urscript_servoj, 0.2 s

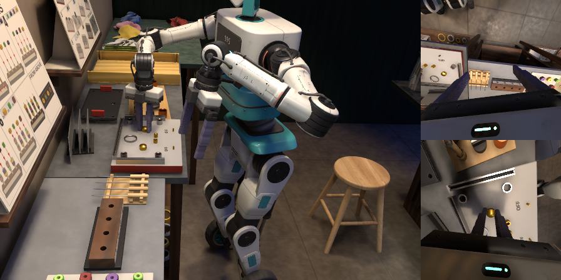R joints 74 20 -82 96 75 -94 23, 436 -42 48, 1 1 -100, -78 62 0, 24. L joints 71 77 -49 123 90 -102 44, 397 351 212, 21 0 -98, 0 100 0, 128. Torso joints 395. Base. Camera 746 1279 806, -35 -79 -51, -93 37 7
servoj([1.2934, 0.3484, -1.4283, 1.6839, 1.3117, -1.6359, 0.4075]) # right
rq_move(207) # right
servoj([1.2422, 1.3384, -0.8585, 2.1484, 1.5679, -1.7868, 0.7651]) # left
rq_move(0) # left
set_torso([0.395])
set_base([0.000, 0.000, 0.0000])

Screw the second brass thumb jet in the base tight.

servoj([1.2691, 0.3536, -1.4003, 1.6905, 1.2934, -1.6522, 0.8797]) # right
rq_move(255) # right
servoj([1.2419, 1.3385, -0.8587, 2.1502, 1.5673, -1.7865, 0.7667]) # left
set_base([0.000, 0.000, 0.0001])
